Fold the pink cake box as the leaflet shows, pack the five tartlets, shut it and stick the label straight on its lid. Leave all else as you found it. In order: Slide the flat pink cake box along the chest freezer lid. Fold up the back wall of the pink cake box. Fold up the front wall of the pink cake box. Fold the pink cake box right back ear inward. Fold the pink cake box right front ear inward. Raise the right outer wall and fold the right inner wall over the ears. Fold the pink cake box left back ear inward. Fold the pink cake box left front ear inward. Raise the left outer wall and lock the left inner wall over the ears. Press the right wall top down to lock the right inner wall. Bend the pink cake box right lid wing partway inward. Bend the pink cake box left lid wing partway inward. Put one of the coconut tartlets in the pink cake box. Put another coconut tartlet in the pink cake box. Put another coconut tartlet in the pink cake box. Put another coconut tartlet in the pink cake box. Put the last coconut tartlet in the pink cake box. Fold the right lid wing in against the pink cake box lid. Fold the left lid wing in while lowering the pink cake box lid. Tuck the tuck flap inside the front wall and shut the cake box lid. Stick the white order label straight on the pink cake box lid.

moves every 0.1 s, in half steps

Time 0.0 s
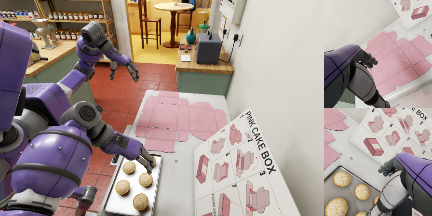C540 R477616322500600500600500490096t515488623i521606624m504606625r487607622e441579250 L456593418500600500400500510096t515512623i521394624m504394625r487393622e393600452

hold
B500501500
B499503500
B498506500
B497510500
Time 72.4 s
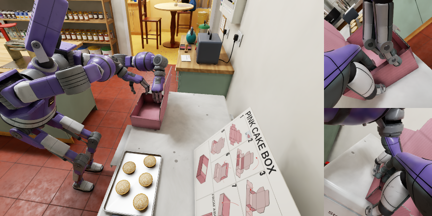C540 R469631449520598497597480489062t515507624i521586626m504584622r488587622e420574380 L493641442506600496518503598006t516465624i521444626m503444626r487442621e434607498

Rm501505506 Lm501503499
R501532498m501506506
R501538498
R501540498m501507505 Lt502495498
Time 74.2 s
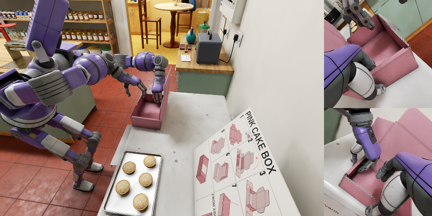C540 R466622429511599499599489493065t515507624i521586626m504588627r488587622e411568355 L493642442506600496518503598006t516465623i521444626m504444626r487442621e434606498

R512496370500502513500
R518502372500506513500
R518518395500506510500
R512538439499504507500
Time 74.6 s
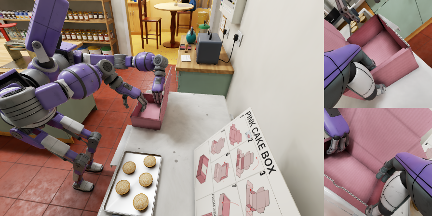C540 R468621402502600500600498491064t515507624i521586626m504586625r488587622e401573338 L493642442506600496518503598006t516465623i521444626m504444626r487442621e434606498

R507546475e495518486
R502538494
R502528501
R499534502
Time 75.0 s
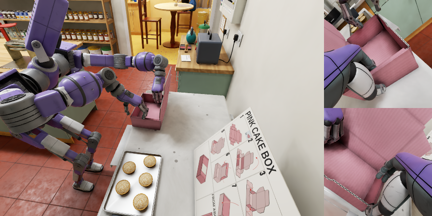C540 R469628396501600500600499490063t515507624i521586626m504585624r488587622e401576336 L493642442506600496518503598006t516465623i521444626m504444626r487442621e434606498

R497536500
hold
R497532500m501501504
hold
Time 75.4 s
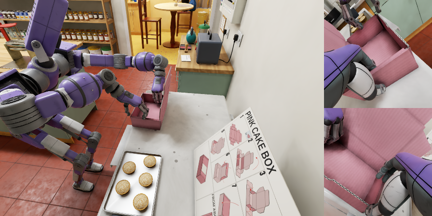C540 R470629396504600499599496490063t515507624i521586626m504584622r488587622e401576336 L493642442506600496518503598006t516465623i521444626m504444626r487442621e434606498

Rm501502505
R494534501
R494538501m501504506
R494540501
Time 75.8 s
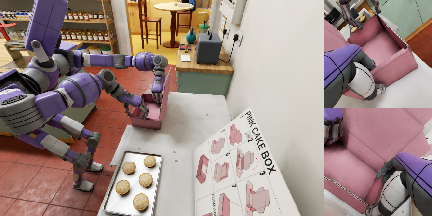C540 R470629396505600499599495490062t515507624i521586626m504583622r488587622e401576336 L493642442506600496518503598006t516465623i521444626m504444626r487442621e434606498

Rm501505507
Rm501506507
Rm501507507
Rm501508506
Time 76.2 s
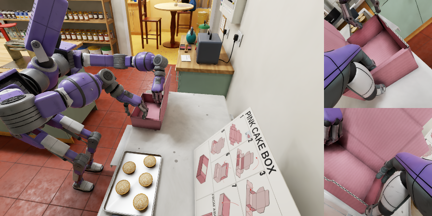C540 R470628396506600498599494490062t515507624i521586626m504583625r488587622e401576336 L493642442506600496518503598006t516465623i521444626m504444626r487442621e434606498

hold
Rm501509505
R497524500t500506500i500496500m500496502r500495500 Lt501497499i500501499m500502499
R498488499m500495501 Lt499500500i500501500m500501500
R506468495503484512500t500506500i500495500r500495500e491482498 Lt500501500i500499500m500499500r500499500
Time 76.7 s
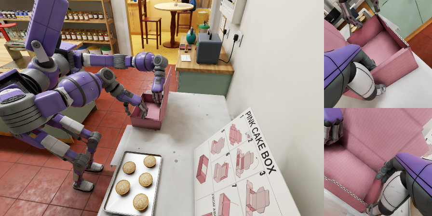C540 R469628396504600498599496490059t515510624i521584626m504584626r488584622e401576336 L493642442506600496518503598006t516465623i521444625m504444626r487442621e434606498

R517464491502460507500t500505500i500495500m500494499r500495500 Lt500502500i500498500m500498500r500498500
R522474484502442504500t500504500i500495500m500494499r500495500 L500484503t500502500i500497500m500497500r500497500
R526488480502434501500t500504500i500495500r500495500 L500450503t500503500i500497500m500497500r500496500
R527494478502432501500t500504500i500495500m500495500r500495500 L499422502500496500500t500509501i500489500m500488499r500491500
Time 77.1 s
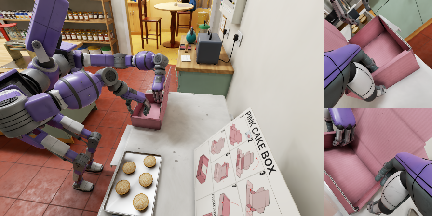C540 R473622393500600500597500526044t515516624i521577626m504574625r488577622e398577333 L493638443505600496518503598012t516468623i521441626m504441626r487439621e434605498

R526496480500430500500t500504500i500495500m500496500r500494500 L493410499500490500500t500515501i500485500m500488499r500487500e501456511
R524498486500432497500t500504500i500494500m500496500r500494500 L482428494499474502500t499519501i500481500m500485499r500488501e495472536
R520502493500432497500t500504500i500494500m500495500r500494500 L468458486498454503500t499520501i500482500m500482500r500486501
R518506499498432496500t500504500i500494500m500496500r500494500 L456480479494440505500t500513500i500487500m500485500r500487500
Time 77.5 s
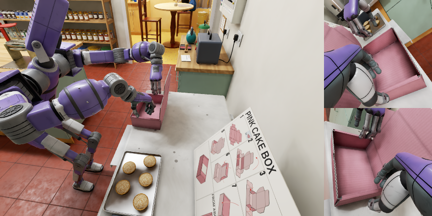C540 R478621390500600500577500564035t515520624i521571626m504570625r488571622e400583333 L491624442506600497504503600044t515485624i521424626m504426625r487426622e433599505

R518508503499430494500t500504500i500494500m500496500r500494500 L450486476494434505500t500506500r500489500
R514512505499430492500t500504500i500494500m500495500r500494500 L446488471494432505500t500500499
R514514505499432492500t500504500i500494500r500494500e539516545 L446492466494432505500t500499500r500498500
R512532504499446494500t500504500i500494500m500495500r500494500 L441498452493434502500
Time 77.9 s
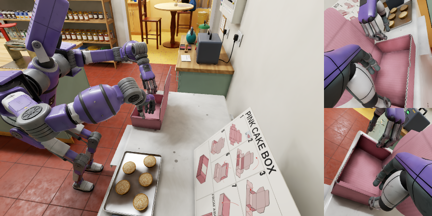C540 R482623391505600501531497595022t515526624i521563626m504563625r488562622e408589341 L479621435505600495452506588064t515493624i521414626m504414625r487413622e428601517

R509560502500472497500t500504500i500494500m500495500r500494500 L435506434494434498500
R506582499498490499500t500504500i500494500m500495500r500494500 L427514418492434494500
R502584497t500505500i500494500m500495500r500494500 L426514410491434493500
R501564498t500505500i500493499m500495500r500494499 L435516404492440494500e534490390
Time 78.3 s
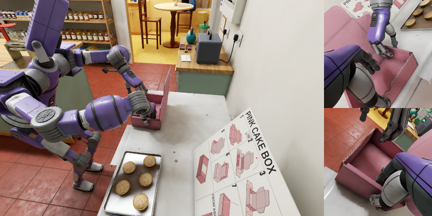C540 R483638391506600502518497598011t515530624i521556626m504557625r488555622e410596344 L465623420511599494418513555063t515493624i521414626m504414625r487414622e432600509

R501532498t500505500m500495500e498510496 L454518399495450496500e529488371
Rt500500499i500499499m500495500r500500499 L474518399497464498500
Rt501509497i500496498m500499499r500499499 L489516406498474499500
R500504500t502521493i499489496m500497498r500498499 L497512432500484500500
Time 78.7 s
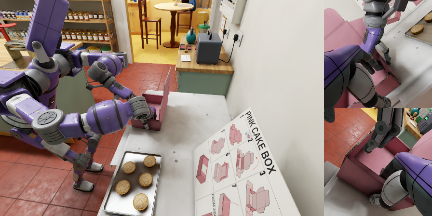C540 R484642391506600501518498598008t515530624i521553625m504553626r487553621e410597344 L458626399515599495406516529063t515493624i521414626m504414625r487414622e436599483

Rt503532488i498483493m501494496r501497499 L497506465
Rt504533486i498481491m501492495r501496498
Ri500480491m501491496r501495498
hold
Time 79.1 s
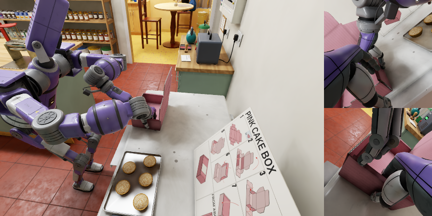C540 R483642391506600501518498598003t515534624i520553625m505553624r488553621e410598343 L458627395515599496405516527063t515493624i521414626m504414625r487414622e436599477

Rt504530487m500492496
hold
hold
L500498500
hold
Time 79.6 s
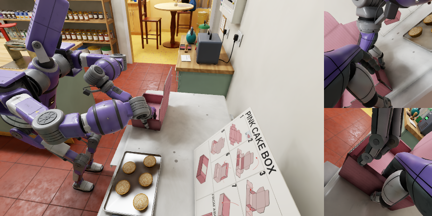C540 R483642391506600501518498598003t515534624i519552626m505553625r488552621e410598344 L458627395515599496405516527063t515493624i521414626m504414625r487414622e436599478

hold
hold
Rt503524490i501484493m500494497 L501512498500502500500
Rt502520493i501487495m500496498r500497499 L502524494500506500500
Rt501517495i499490496m500497498r500498499 L504528495
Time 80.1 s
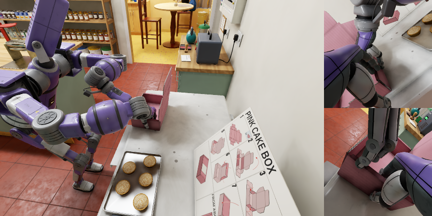C540 R484642391506600501518498598004t516534624i524552626m504552625r488552621e410597344 L458628394515599496405516528063t515493624i521414626m504414625r487414622e436600478

Rt499515496i495492497m500498499 L504524498
Rt499513496i498492497m500498499 L503528500
Rt500512496i499492497 L501534498e499512504
Rt500510497m500498499 L500532500m501498503e499508502
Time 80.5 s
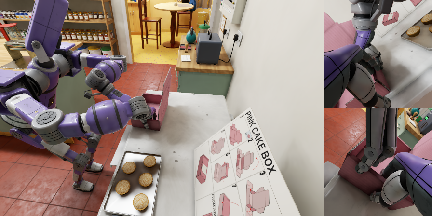C540 R483642391506600501519498598005t516533624i522553626m504553625r487553621e410597343 L459631394518598495406519529063t515493624i521414626m503415622r487414622e436601478

Ri499492497 L500530500
Rt499510497i499493497 Lm501499504
Rt499509497 Lm501499505
Rt500507498i499495498m500499499r500499499 L500524500
